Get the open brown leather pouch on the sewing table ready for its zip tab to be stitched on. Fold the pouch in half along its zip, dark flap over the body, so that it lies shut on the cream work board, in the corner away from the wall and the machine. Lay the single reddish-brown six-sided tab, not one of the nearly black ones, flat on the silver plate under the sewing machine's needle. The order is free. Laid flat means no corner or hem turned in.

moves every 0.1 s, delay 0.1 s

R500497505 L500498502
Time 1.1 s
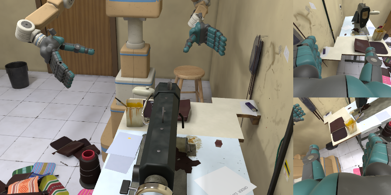C528 R425610527584553486462538416157t500404681i543593684m514593684r486593684l457593684e394550612 L576609585504530405400509499156t500597680i543407683m514407683r486407683l457407683e594573727

Lt500490505i500505503m500505503r500505503l500505503
Lt500459513i500517507m500517507r500517507l500517507
R501497504 Lt500415511i500555513m500555513r500555513l500555513
Lt500381491i500568510m500568510r500568510l500568510
Lt500386475i500561505m500561505r500561505l500561505
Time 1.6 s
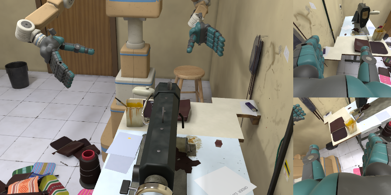C528 R425610527584553486462538416157t500404681i543593684m514593684r486593684l457593684e394549612 L576609585504530405400509499120t500570690i543424691m514424691r486424691l457424691e594573727

Li500538499m500538499r500538499l500538499
Li500517499m500517499r500517499l500517499
Lm500505499r500505499
Lt500472482
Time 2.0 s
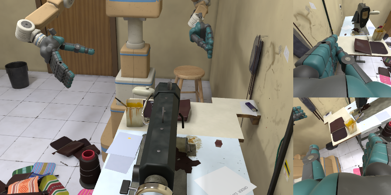C528 R425610527584553486462538416157t500404681i543593684m514593684r486593684l457593684e394549611 L576609585504530405400509499000t500486684i543474697m514474697r486474697l457474697e594573727

R501498505498499500500t500506500i500494500m500494500r500494500l500494500 L497498497500502497500t500472482i500510499m500512499r500512499l500510499
R503499506494496501500t500511500i500489500m500489500r500489500l500489500 L493497489501506493500t500473482m500511499r500511499
R505500506491494501500t500504501i500499500m500499500r500499500l500499500 L489496482502510489500t500473481m500510499r500510499
R507501505488493502500t500510503i500497501m500497501r500497501l500497501 L486494478503513485500t500472480m500509499r500509499
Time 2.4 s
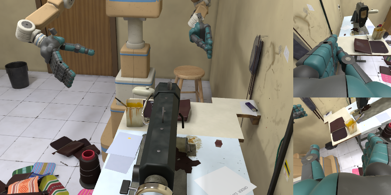C528 R425610527584553486463536414157t500406681i543590684m514590684r486590684l457590684e394551612 L575609584503530405401513501000t500487684i543474697m514474697r486474697l457474697e595574724

R508501506487491502500t500501499i500498500m500498500r500498500l500498500 L484493477503515483500t500472479m500508499r500508499
R509501506486490502500i500496499m500496499r500496499l500496499 L482492476502516482500t500471478
R509500505485490502500t500500498 L482491476501516482500t500470477m500507499r500507499
R508502507485490502500t500501498i500497499m500497499r500497499l500497499 L482491477501517483500t500467475
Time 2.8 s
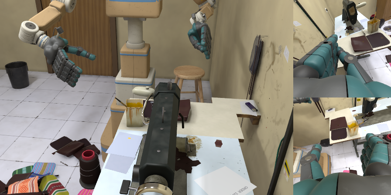C528 R429612528584553487475516404145t500414682i543584684m514584684r486584684l457584684e394556614 L567607572489534407410537524000t500488683i543475697m514475697r486475697l457475697e602576711

R508501507485490502500t500501500i500499500m500499500r500499500l500499500 L483491477501517483500t500468475m500506499r500506499
R508502506485490502500t500511503i500494502m500494502r500494502l500494502 L485491477501517483500t500468475m500508499r500508499
R509502505485489502500t500501499i500499500m500499500r500499500l500499500 L485492477501518483500t500469475m500515498r500515498
R509501506485489502500t500505501i500497500m500497500r500497500l500497500 L487493477502518483500t500469475m500513498r500513498
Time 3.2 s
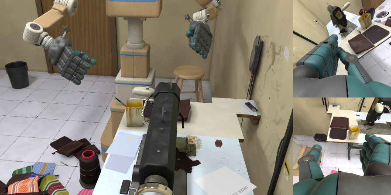C528 R433614529584553488491492401141t500415681i543582684m514582684r486582684l457582684e395560617 L559604561476540412432558545000t500487683i543475697m514475697r486475697l457475697e607576696

R508500506485490503500t500509502i500496501m500496501r500496501l500496501 L488493477502518484500t500470476
R508502506485490503500t500497499i500501500m500501500r500501500l500501500 L488494478501518484500t500469474
R508501506485490502500 L489494480501519485500t500472477
R508501506486490502500 L490494481502519486500
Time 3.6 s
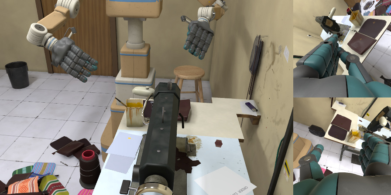C528 R437615530583554489508468405131t500421683i543578685m514578685r486578685l457578685e397564618 L553603550464549421463570561000t500489682i543477697m514477697r486477697l457477697e610576679

R508501505486490502500i500502499m500502499r500502499l500502499 L491494481501520487500
R509501505485490502500t500498499 L492494482501521488500
R509502506485490502500 L493493483501521488500
R508502506485490502500 L494492484500521489500
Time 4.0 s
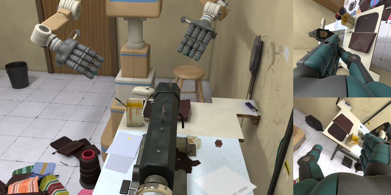C528 R440617531583555489522451416139t500416681i543581684m514581684r486581684l457581684e399567620 L549602542453558433493573568000t500490682i543478697m514478697r486478697l457478697e609575662

R508501505485490502500 L495492485499521489500
R508501506485490502500 L496491485498521490500
R508501506486490502500 L498491485498521490500
R508502505486490502500 L500491486497521490500
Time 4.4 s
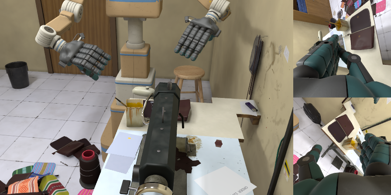C528 R445619532582556489537432437140t500416681i543581683m514581683r486581683l457581683e400571622 L547599534443566452531572562000t500490682i543478697m514478697r486478697l457478697e604573645

R508502505485490502500 L501491486497522491500
R508501506485490502500 L502491486497522491500
R508501505485490502500 L502490487497521491500
R508501505485490502500 L502491489497521491500
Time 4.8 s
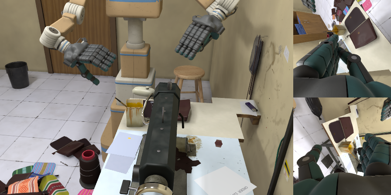C528 R449621533582556489548422460140t500416680i543581683m514581683r486581683l457581683e402573624 L547596527438573469559568543000t500490682i543478697m514478697r486478697l457478697e597569628

R507502505487491502500 L501490492498521492500
R506501505489492502500 L501489495498520494500
R505499504491494501500 L500490498499516495500
R504499504493496501500 L499492500499511496500t500470478
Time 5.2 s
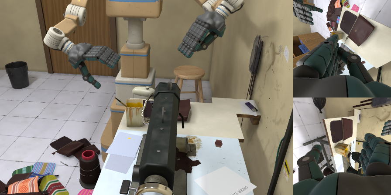C528 R452622534581557489555418482140t500416680i543581683m514581683r486581683l457581683e404576625 L548593523439578485575563521000t500490682i543478697m514478697r486478697l457478697e588561613

R502498504496497501500 L498495501499507498500
L499497502
hold
hold
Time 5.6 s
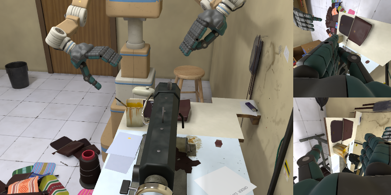C528 R453622535581558489557418493140t500416680i543581683m514581683r486581683l457581683e405577626 L548591523440580494579560508000t500490682i543478697m514478697r486478697l457478697e585558608

hold
R499498502
R499497503 L499497502
R499496504 L498496503
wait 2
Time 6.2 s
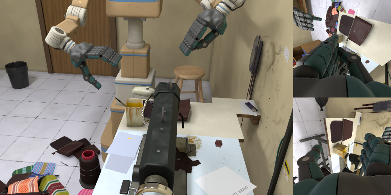C528 R453622535581558489557418493140t500416680i543581683m514581683r486581683l457581683e405577626 L548591523440580493579560508000t500490682i543478697m514478697r486478697l457478697e585558609

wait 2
R499500502 L499500502
R499504502e501500493 L499504502e494503494
R499509503e501507494 L499510502e494509493
R499514503e501512494 L499514502e494514494
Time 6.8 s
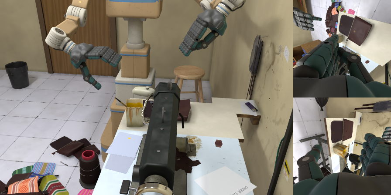C528 R453623535581558489557418493140t500416680i543581683m514581683r486581683l457581683e405578626 L548591523440580493579560508000t500490682i543478697m514478697r486478697l457478697e585559609

R500517502e501513493 L499517502e494516494
R500522502e502513493 L499521502e494519494
R500524502e502513492 L499523502e494519495
R499520502e502513493 L499521502e494518494
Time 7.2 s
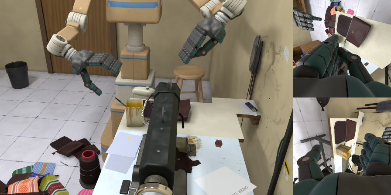C528 R453632535581558489557418493140t500416680i543581683m514581683r486581683l457581683e405587626 L548601523440580493579560508000t500490682i543478697m514478697r486478697l457478697e585567609

R499517502e501514494 L499518502e495517494
R499518502e501515494 L499517502e495517494
R500519503e501515494 L500518502e495518494
R500517502e501515494 L500517502e495517494
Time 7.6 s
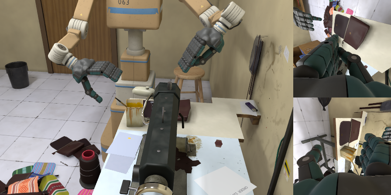C528 R453642535581558489557418493140t500416680i543581683m514581683r486581683l457581683e405596626 L547611523440580493579560508000t500490682i543478697m514478697r486478697l457478697e585577609

R500517502e501515494 L499518502e495518494
R499517502e501515494 L499518502e495518494
R499517502e501515494 L499517502e495517494
R499518502e501515494 L499517502e495517494
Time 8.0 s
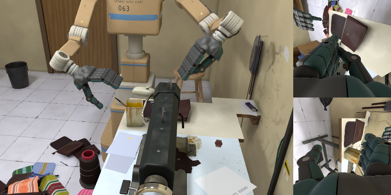C528 R453651535581558489557418493140t500416680i543581683m514581683r486581683l457581683e405605626 L548620523440580493579560508000t500490682i543478697m514478697r486478697l457478697e585586609

R499518502e501515494 L499518502e495518494
R500517502e501516494 L499517502e495518494
R500517502e501516494 L499517502e495518494
R500518502e501516494 L499517502500500500500e495518494
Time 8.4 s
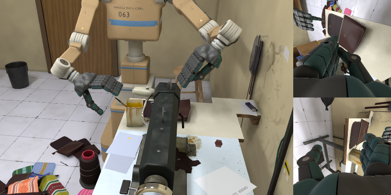C528 R453660535581558489557418493140t500416680i543581683m514581683r486581683l457581683e404615626 L548628523440580493579560508000t500490682i543478697m514478697r486478697l457478697e586595609

R499517502e500516494 L499517501e496518494
R499517502e500516494 L499517501e496518494
R499518502e500516494 L499517502e496518494
R500517501e501516494 L500516502e497518494
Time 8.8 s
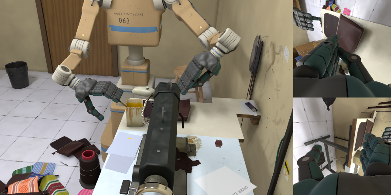C528 R453668536581558489557418493140t500416680i543581683m514581683r486581683l457581683e404624626 L547637523440580494579560509000t500490682i543478697m514478697r486478697l457478697e586604608

R500517501e501517494 L500518502e497519494
R499518502e500518495 L499519501e496520494
R499518502e500518495 L499518501e496519494
R499516502e500518495 L499516502e497519494
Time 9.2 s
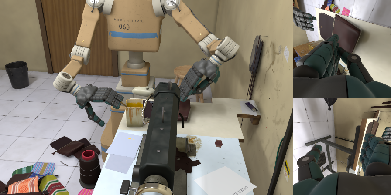C528 R453676535581558489557418493140t500416680i543581683m514581683r486581683l457581683e404634626 L548645523440580494579560509000t500490682i543478697m514478697r486478697l457478697e587613608

R500512501e500518495 L499512502e498518494
R500509501e499516495 L499509502e498515494
R499504501e500508495 L499504501e497508494
L500499501
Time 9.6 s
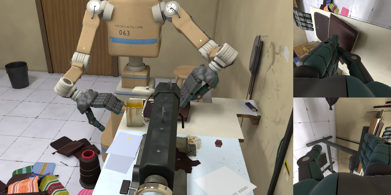C528 R453684535581558489557418493140t500416680i543581683m514581683r486581683l457581683e403644627 L547653523440580494579560509000t500490682i543478697m514478697r486478697l457478697e588622608

hold
R500499502
hold
hold
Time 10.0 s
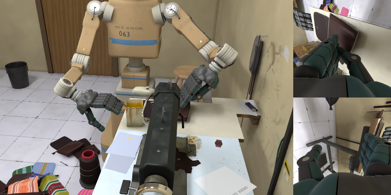C528 R453684536581558489557418493140t500416680i543581683m514581683r486581683l457581683e403645627 L548653523440580493579560508000t500490682i543478697m514478697r486478697l457478697e589622608

L499499502
L499501502
L499503501
L499504501
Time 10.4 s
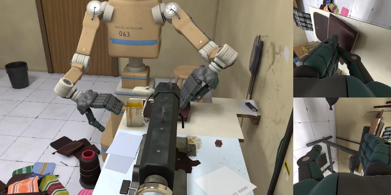C528 R453684535581558489557418493140t500416680i543581683m514581683r486581683l457581683e403645627 L548653523440580493579560508000t500490682i543478697m514478697r486478697l457478697e589622608

L499504501
L500504502
L500504502
L499504501
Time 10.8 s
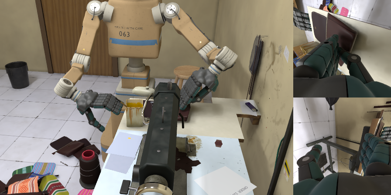C528 R453684535581558489557418493140t500416680i543581683m514581683r486581683l457581683e403645627 L547656523440580494579560508000t500490682i543478697m514478697r486478697l457478697e588623608

L499504501
L499503501t500469479m500504499r500504499
L499503501t500468480
L499504501t500464478
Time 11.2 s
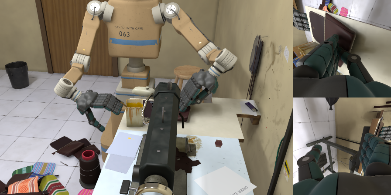C528 R453684535581558489557418493140t500416680i543581683m514581683r486581683l457581683e403645627 L548658523440580493579560508000t500490682i543478697m514478697r486478697l457478697e588624608

L499505502t500461475m500506499r500506499
L499504502t500458471l500508499
L499504501t500454466m500509499r500509499l500511498
L500504501l500515497
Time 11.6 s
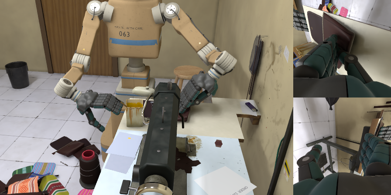C528 R453684536581558489557418493140t500416680i543581683m514581683r486581683l457581683e403645627 L547661523440580493579560508000t500485682i543473697m514473697r486473697l457473697e587625609

L500504501t500462473m500513498r500513498l500518497
L499504501l500522496
L499504501t500465475i500515498m500513498r500513498l500525495
L499504501i500519497m500512499r500512499l500529493
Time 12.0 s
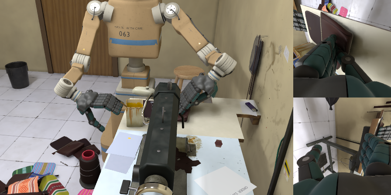C528 R453684536581558489557418493140t500416680i543581683m514581683r486581683l457581683e403645627 L547663523440580493579560508000t500482682i543471698m514471698r486471698l457471698e587626609

L500505501i500522496m500511499r500511499l500532492
L500507501t500465475i500525495m500509499r500509499l500535491
L499498502i500528494m500512498r500510499l500537490
Li500531493m500514498r500512498l500540489
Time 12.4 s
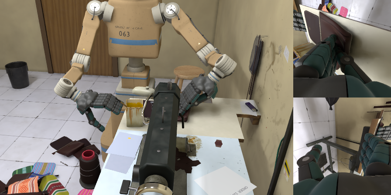C528 R453684536581557489557418493140t500416680i543581683m514581683r486581683l457581683e403645626 L547664523439579493579561508000t500482682i543471698m514471698r486471698l457471697e586626609

L499499501t500464474i500533492m500513498l500542487
Li500535491m500508499r500508499l500543487
Lt500462473i500537491l500545486
Li500539490l500547485
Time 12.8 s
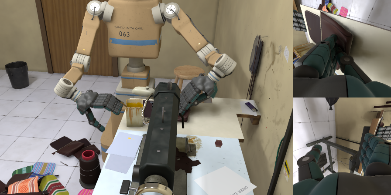C528 R453684535581558489557418493140t500416680i543581683m514581683r486581683l457581683e403645626 L547664522440580493579561508000t500483682i543473697m514473697r486473697l457473697e586626609

Lt500461472i500541489l500549484
L500501502i500544488l500552483
L500503502t500461471i500547486l500554481
Li500549485l500556480
L497503502t500460470i500551484m500509499l500558479
L492503502i500554483m500511499l500560478
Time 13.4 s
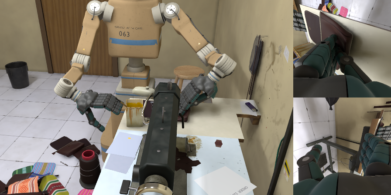C528 R453684536581558489557418493140t500416680i543581683m514581683r486581683l457581683e403645626 L547664523440579493579561508000t500482682i543472697m514472697r486472697l457473697e586626609

L485504502t500458468i500555481m500513498r500508499l500561477
L481504502500499499500i500557480m500514498r500510499l500562476
L480504503t500457467i500558479m500516498r500512498
L482504503i500559479m500518497r500513498
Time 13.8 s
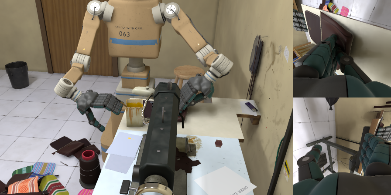C528 R453684536581558489557418493140t500416680i543581683m514581683r486581683l457581683e403645626 L542664523439579493579561509000t500482682i543473697m514473697r486473697l457473697e584628609

L486504503t500456466i500559478m500519497r500515498
L492504503m500521496r500517497
Lt500455464i500560477m500522496r500518497
L498504502m500524495r500519497
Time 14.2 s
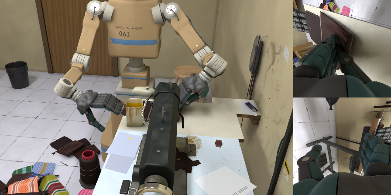C528 R453684536581558489557418493140t500416680i543581683m514581683r486581683l457581683e403645626 L537664523440579492579561509000t500483682i543474697m514474697r486474697l457474697e582630609

Lt500453462i500561476m500525495r500521496
R500499501 Lt500453462m500526494r500522496
R502500500 Lt500452461m500528494r500523495
R504501498 Lm500529493r500525495
R504501498 L499503502t500451459m500530493r500526494
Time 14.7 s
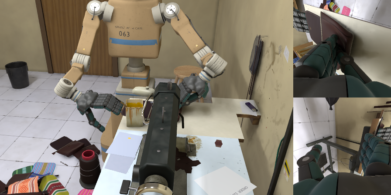C528 R453685535581557489557418493140t500416680i543581683m514581683r486581683l457581683e404645626 L537664523439579493579561509000t500483683i543475697m514475697r486475697l457475697e582630609

R503500498 Lm500531492r500527494
R504500499 Lt500450458m500533492r500529493
R505499499 Lm500534491r500530493
R505499500 Lt500449456m500535490r500531492
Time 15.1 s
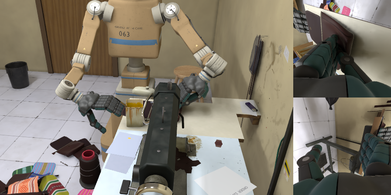C528 R455686534581557489557418492140t500416680i543581683m514581683r486581683l457581683e405644625 L537664523439579493579561509000t500484683i543476697m514475697r486475697l457476697e582630609

R505498500 Lm500537490r500533492
R505498501 Lt500448455m500538489r500534491
R505498501 Lt500448455m500539489r500535490
R505499501 Lm500540488r500536490
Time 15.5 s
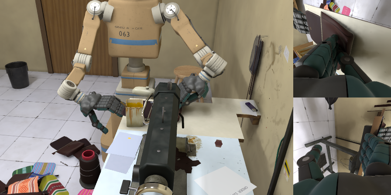C528 R458686533581557489557418493140t500416680i543581683m514581683r486581683l457581683e406644624 L537664523439579493579561509000t500484683i543476697m514476697r486476697l457476697e582630609

R500498501 Lm500542487r500538489
Lm500543487r500539488
Lm500544486r500540488
R499499502 Lm500545485r500541487
